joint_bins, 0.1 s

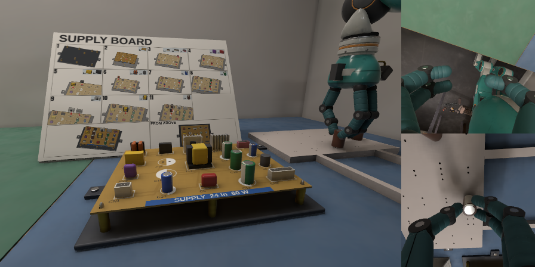R joints 111 93 -89 102 -79 78 32, 500 -387 54, 0 0 -100, -100 0 0, 13, tips 0 -16 145, 12 13 147, -12 16 146. L joints 85 131 -32 141 -49 88 -30, 272 326 202, 0 1 -100, 28 -96 -1, 43, tips 0 31 130, 12 -29 130, -12 -29 131. Torso joints 377. Base. Head -11 15. Camera 186 -18 149, 95 -19 -26, -19 -98 0

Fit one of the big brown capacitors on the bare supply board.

132 127 131 131 129 133 134 0 128 128 128 128 128 128 128 128 128 128 128 128 128 128 128 128 87 128 128 128 128 128 128 128 128 128 128 128 128 128 128 128
